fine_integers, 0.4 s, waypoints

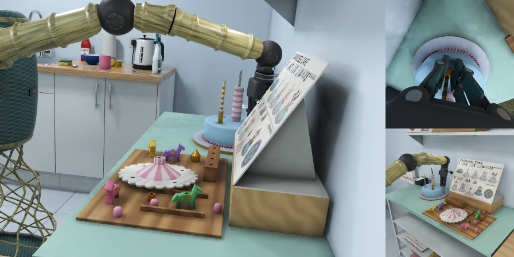R 1013 -92 946, -5 14 -99, -91 -41 -1, 15. Base. Camera 852 -1409 1244, -4 97 -25, 100 6 8
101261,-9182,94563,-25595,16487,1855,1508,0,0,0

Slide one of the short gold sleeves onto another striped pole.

101196,-9208,94524,-25594,16491,1854,2925,7,4,1
